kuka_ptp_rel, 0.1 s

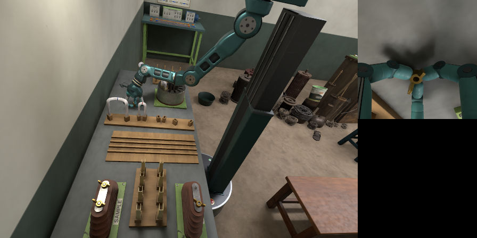R joints 10 25 63 34 -65 120, 563 -28 6, 0 0 -100, -75 -67 0, 13, tips 0 -17 136, 12 7 136, -12 7 136. Torso joints 760. Base. Camera 299 848 699, -2 -77 -64, -98 -10 16

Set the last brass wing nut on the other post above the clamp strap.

PTP_REL {A1 0.00, A2 -0.14, A3 5.46, A4 -0.22, A5 -5.42, A6 1.39}
GRIP(0.2)
